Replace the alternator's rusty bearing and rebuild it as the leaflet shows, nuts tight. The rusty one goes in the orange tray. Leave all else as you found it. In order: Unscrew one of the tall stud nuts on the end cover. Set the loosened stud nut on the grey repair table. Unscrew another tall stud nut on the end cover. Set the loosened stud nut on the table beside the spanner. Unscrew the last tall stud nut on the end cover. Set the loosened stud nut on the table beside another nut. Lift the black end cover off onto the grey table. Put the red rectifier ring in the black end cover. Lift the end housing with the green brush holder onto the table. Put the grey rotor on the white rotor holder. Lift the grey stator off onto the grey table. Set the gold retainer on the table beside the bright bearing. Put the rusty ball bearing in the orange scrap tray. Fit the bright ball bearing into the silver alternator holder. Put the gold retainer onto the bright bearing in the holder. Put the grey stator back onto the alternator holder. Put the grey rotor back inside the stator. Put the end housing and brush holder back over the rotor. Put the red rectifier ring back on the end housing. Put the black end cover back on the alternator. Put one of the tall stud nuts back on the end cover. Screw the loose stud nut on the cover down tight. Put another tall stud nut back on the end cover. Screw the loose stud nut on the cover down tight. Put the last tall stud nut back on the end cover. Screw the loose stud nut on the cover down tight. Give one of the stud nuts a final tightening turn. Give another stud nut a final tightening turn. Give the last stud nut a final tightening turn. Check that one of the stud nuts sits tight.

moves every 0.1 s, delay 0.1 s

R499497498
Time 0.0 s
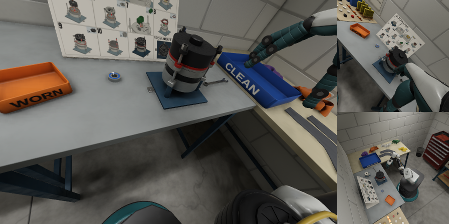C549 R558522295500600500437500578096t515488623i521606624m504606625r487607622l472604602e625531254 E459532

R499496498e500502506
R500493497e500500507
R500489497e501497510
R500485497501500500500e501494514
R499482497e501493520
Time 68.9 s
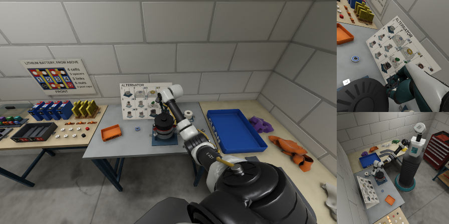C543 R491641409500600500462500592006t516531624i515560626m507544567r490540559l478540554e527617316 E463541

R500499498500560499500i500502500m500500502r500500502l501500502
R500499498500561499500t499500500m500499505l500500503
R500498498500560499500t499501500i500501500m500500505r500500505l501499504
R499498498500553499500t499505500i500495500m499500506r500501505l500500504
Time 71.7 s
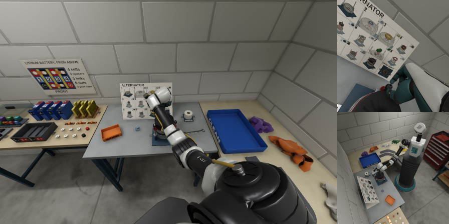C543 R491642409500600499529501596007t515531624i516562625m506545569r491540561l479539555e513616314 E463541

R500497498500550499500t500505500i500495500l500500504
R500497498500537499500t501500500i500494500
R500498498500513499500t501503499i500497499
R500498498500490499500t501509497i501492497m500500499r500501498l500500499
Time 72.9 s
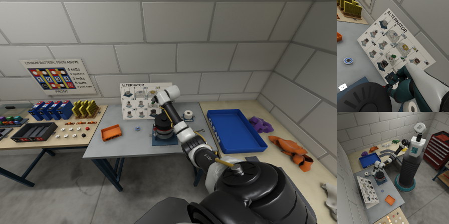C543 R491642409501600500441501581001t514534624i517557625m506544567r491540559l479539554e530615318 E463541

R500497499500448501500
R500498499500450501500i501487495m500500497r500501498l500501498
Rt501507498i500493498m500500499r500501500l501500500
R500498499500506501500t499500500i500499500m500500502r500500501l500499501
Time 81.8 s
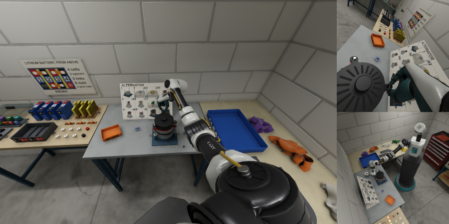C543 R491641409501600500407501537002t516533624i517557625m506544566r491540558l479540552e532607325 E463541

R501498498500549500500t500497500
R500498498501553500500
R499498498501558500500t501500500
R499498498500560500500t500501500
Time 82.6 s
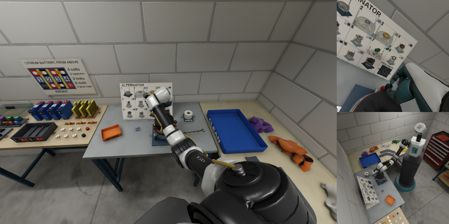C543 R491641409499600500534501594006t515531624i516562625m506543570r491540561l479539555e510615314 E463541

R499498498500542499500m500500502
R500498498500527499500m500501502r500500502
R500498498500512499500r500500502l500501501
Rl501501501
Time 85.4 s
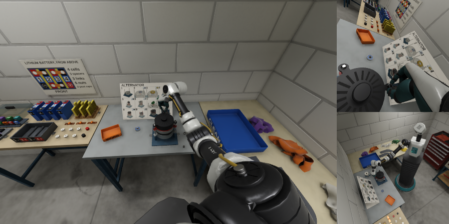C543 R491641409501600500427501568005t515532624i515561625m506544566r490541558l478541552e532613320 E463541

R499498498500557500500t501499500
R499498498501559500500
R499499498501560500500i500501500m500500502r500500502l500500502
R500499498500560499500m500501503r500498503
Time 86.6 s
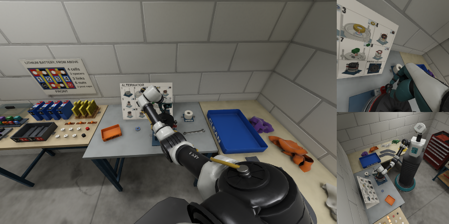C543 R492641409500600499548500588002t516534624i516558625m506543573r490540565l479539558e509614315 E463541

R500498499500441500500i502487495m500500497r500500497
R499498499500439500500m500500497r500500497l501501498
R499498499500439500500m500500497l500500498
R499497499500441501500m500500497r500500497l500500498
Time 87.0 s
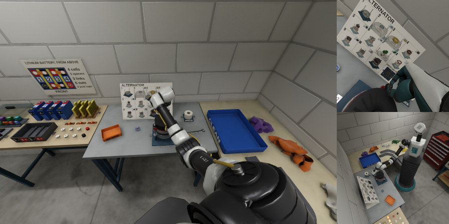C543 R491641409502600499468501595001t516535624i516558625m507544569r490540561l479540555e525618315 E463541

R499497499500444501500m500500497r500500497l500500498
R499497499500446501500
R499497499500449501500m500500497r500501497l500501498
R499497499499456501500t500511497i502490497r500501498
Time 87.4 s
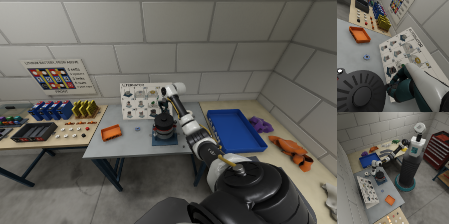C543 R491641409502600500412501548001t516535624i516558625m507544566r491541558l479540553e531608324 E463541

R499497498499485501500t500504499i501496499m500500499r499500500l501500500
R500497498500519501500t500499500i500501500m500500502r500499502l500499501
R501498498501542501500t500498500i499503500
R501498498501550500500i499503500
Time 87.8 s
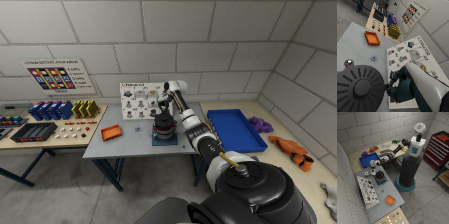C543 R491641409501600500418501557004t515533625i516560625m507544567r490540559l479540553e533610322 E463541

R500498498500553500500
R499498498500557500500
R499499499500559500500
R499499498500560500500t500499500m500500502r500500502l501500502
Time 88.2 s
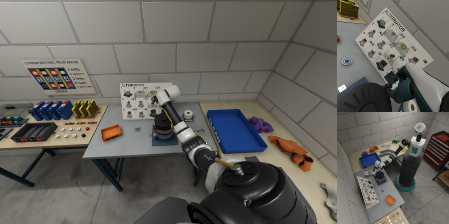C543 R491641409500600499482501598005t516532625i515561625m507544567r491540559l478539553e523618315 E463541

R500498498500560499500i500501500l500500502
R500498498500561499500t500501500i500499500m500499506r499500506l500500505
R499498498500553498500t499506500i500496500m499500506l500500505
R499498498500542498500t499504500
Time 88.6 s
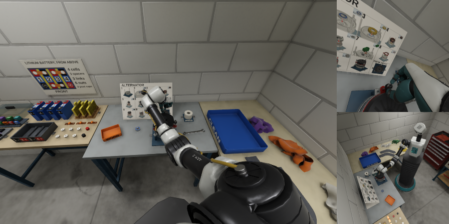C543 R491641409500600500558500581005t515532625i515560625m507543573r490540564l478539558e506612316 E463541

R500498498500520499500t500500499i501495500
R500498498500496500500t501505498i500497499
R501498498500472500500t502511497i501492497m500500498r500501498l500500498
R500498499500454500500t502517495i502488495m500500497r500500497l501500497
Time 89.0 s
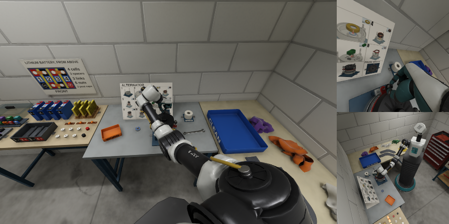C543 R492641409500600500560500580002t515534624i516558625m506544574r490540565l478539559e506611315 E463541

R500498499500444500500i502487495
R500498499500440500500m500500497r500500497l501501497
R499498499500439500500m500500497r500500497
R499497500500439500500m500500497l500500498
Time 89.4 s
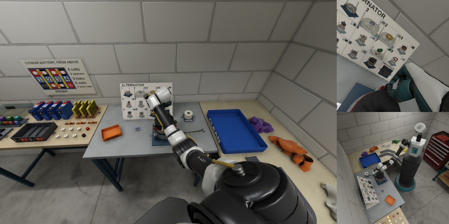C543 R491641409501600500484501599001t515535624i516558625m506544570r490540561l479540555e522618314 E463541

R499497499500442501500m500500497r500501497l500500498
R499498499500444501500
R499498499499447501500m500500497r500501497l500501498
R499497499499450501500
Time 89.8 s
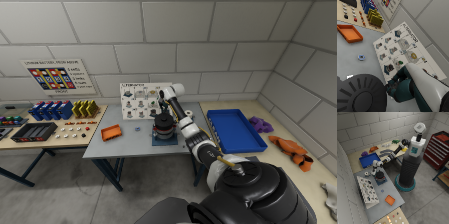C543 R491641409502600500420501560001t515535624i516558625m506544567r490541558l478540553e532611322 E463541

R499497499500461501500t501510497i502491497
R499497499500492501500t500503499i500497499m500500501r500500501l500500501
R500497498500524501500t500499500i500501500l500499501
R500498497500544500500t499498500i499504500
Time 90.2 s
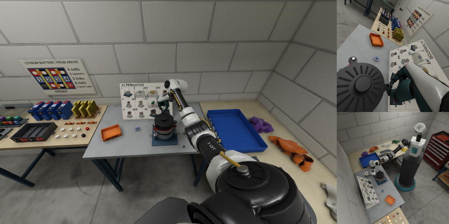C543 R491641409501600500411501546003t515533624i516558625m506544567r490541558l478541553e532607324 E463541

R500498497500551500500t500498500m500500501
R500498498501555500500
R500498499501558500500
R500499499501560500500
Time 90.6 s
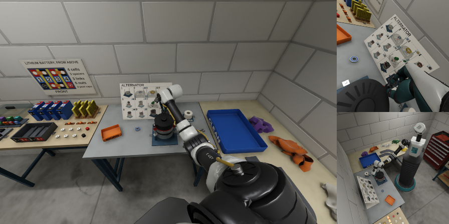C543 R491641409500600500466500594006t515532624i515562625m506545568r490541559l478540553e526618316 E463541

R500499499500560500500m500500502r500500502l501500502
R500499498500560499500i500501500m500499504r500499504l501499503
R499498498500559499500r500499504l501498503
R499498498500551499500m500499503r500500504l501499503
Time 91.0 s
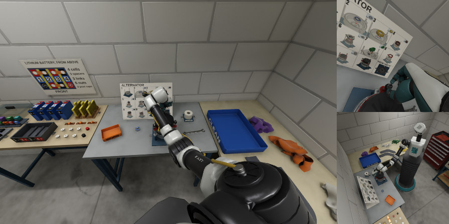C543 R491641409499600500546500589007t515531624i516562625m506544571r490540562l479539556e509614314 E463541

R499497498500540499500m500500502r500500502l500500502
R500497498500523499500r500500502
R500497497500510499500l500501501
Rm500500501r500500501
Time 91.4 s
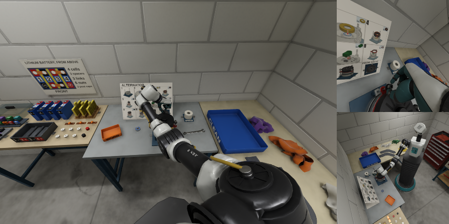C543 R491641409500600500576500565007t515531624i516563625m506543573r490540565l479539558e502607318 E463541

R500498498r500500501l500500501
Rm500500501r500500501
R500498499500499500500t500505500i500496500
R500499499
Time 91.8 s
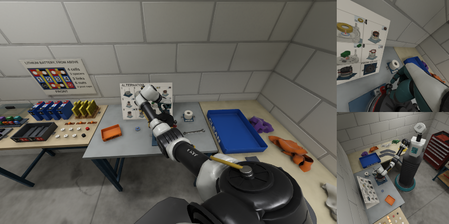C543 R491641409501600500576500565005t515532624i516562625m506543574r490540566l478539559e502606318 E463541

R500499498500499500500t500505500i500496500
R501499498500499500500t500500499i501496500
R501498499500495500500t500504499i500498500
R501498499500487500500t500509497i501493497m500500498r500500499l501500499
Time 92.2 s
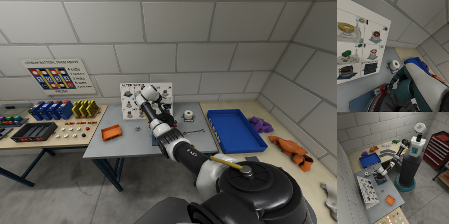C543 R492641409500600500574500568003t515533625i516559626m506543574r490540566l478539559e503607318 E463541

R500499499500474500500t501516495i502489495m500500497r500500497l501501497
R500499499500458500500t501517494i502488495m500500497
R500498499500446500500t501516495m500500497r500500497l501500497
R500498499500442500500m500500497r500500497l500500498
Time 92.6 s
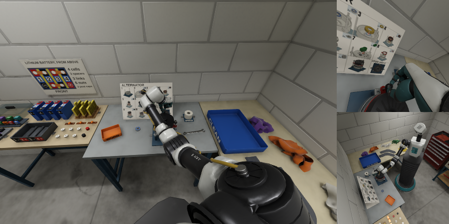C543 R492641409501600499531500595001t515535624i516558625m506544571r490540563l479540556e513616314 E463541

R500498500500440500500m500500497l500500498
R499498499500440501500m500500497r500500497l500500498
R499497499500441501500
R499498499500444501500t501514495m500500497r500501497l500501498
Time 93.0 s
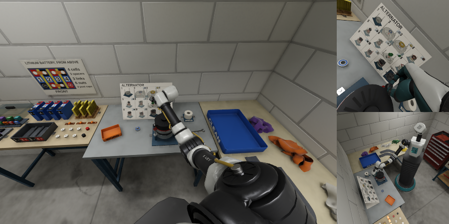C543 R491641409501600500451501587001t515535624i516558625m507544567r490540559l479540554e529616317 E463541

R499498499500447501500
R499497499500450501500m500500497l500501498
R499497499499455501500t501512496i502489496
R499497499500482501500t500505499i501496499m500501500l501500500
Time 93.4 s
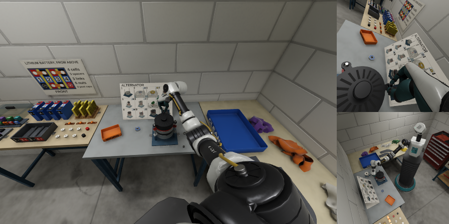C543 R491641409501600500407501536001t516535624i516558625m507544564r490541557l478541552e530605326 E463541

R499498498500516501500t500499500i500501500m500500502r500500501l500500501
R500498498500540500500t499498500i499503500
R500498498500550500500
R500498498501554500500t500499500
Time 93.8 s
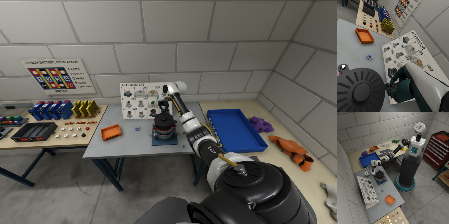C543 R491641409501600499428501569005t515533624i516561625m507544566r491541558l478541552e532613320 E463541

R500498498501557500500
R499498498501559500500
R499498498500560500500i500499500
R499498498500560499500
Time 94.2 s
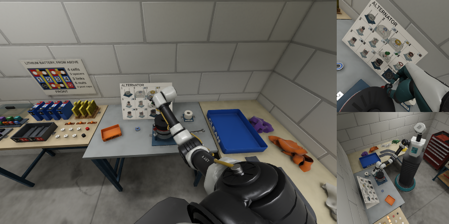C543 R491641409500600499501501600005t515532624i516561625m507544566r491541558l478541552e519618314 E463541

R500498498500560499500t500499500i500500501m500500502r500500502l500500502
R500498498501554499500t500505500i500497501m499500508r500499508l501498507
R500497498501542499500t500501500
R499497498500523499500i500494500
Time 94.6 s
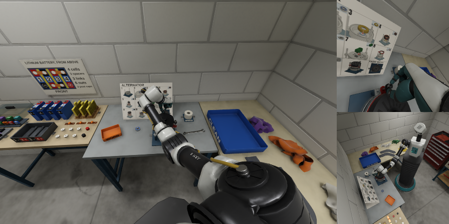C543 R492641409500600500567500574004t514533625i516559626m506544572r491540565l479539558e505610316 E463541

R500498499499499499500t501504499i501497499m500500502
R500499499499475499500t501510497i501493497m500500499r499501499l500501500
R500498498500455500500t501515496i502488495m500500497r500500497l500500498
R500498498500444500500t501517495i502486495r500500497l501500497
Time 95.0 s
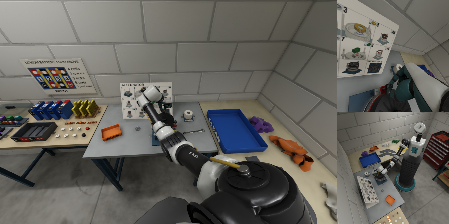C543 R492641409500600499546500589002t515534624i516558625m506544573r490540565l479539559e509614315 E463541

R500498499500441500500m500500497r500500497l501500497
R500498499500439500500m500500497r500500497l501501497
R499497499500440501500t501514495i503485494m500500497r500500497
R499497499500442501500m500500497r500500497l500500498
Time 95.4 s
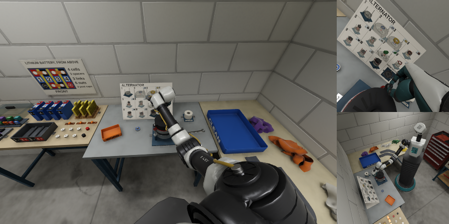C543 R491641409501600500466501594001t515535624i516558626m506544569r490540561l479540555e526618316 E463541

R499498499500444501500m500500497r500500497l500500498
R499497499500446501500
R499497498499450501500t502515495m500500497r500501498l500501498
R500497498499459501500t502511497i501489497
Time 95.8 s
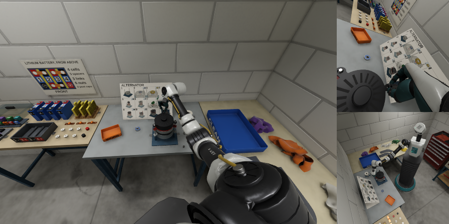C543 R491641409501600500411501546001t514535624i517557625m506544566r491540558l479540553e532608324 E463541

R500497498500490501500t500504499i500496499m500500501r499500500l500500501
R500497498500522500500t500499500i500501500r500499501
R501498498500543500500t500497500i500503500
R501498498500550500500i500503500
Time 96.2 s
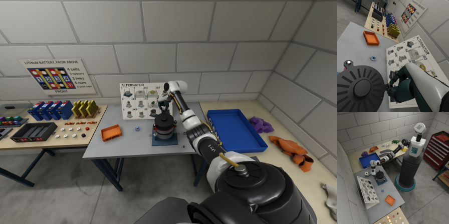C543 R491641409501600499419501558004t514533624i517560626m506544567r490540559l479540553e533610322 E463541

R500499498501555500500
R499498499501558500500i500501499
R499498499501560500500i500500499
R500498498500560500500m500500502r500500502l500500501
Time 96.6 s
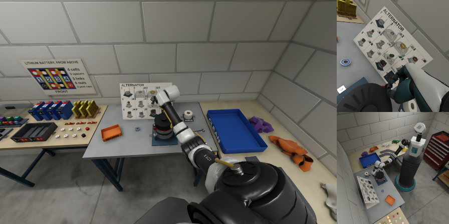C543 R491641409500600500484500599007t515531625i517561625m506544567r491540559l479540554e523618314 E463541

R500499498500559499500i499501500m500499504l500500503
R499498498500560499500t501503500i499500501m500499507r499501507l500499506
R499498498500552499500t500506500i499497501
R499497498500540499500t500501500i500496500
